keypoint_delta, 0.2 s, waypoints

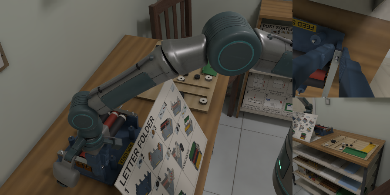R -166 745 535, 0 100 1, -40 1 -92, 17. Base. Camera 816, -2 65 76, 100 3 0

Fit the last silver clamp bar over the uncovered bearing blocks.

R500501501504499506497499491 B499500500
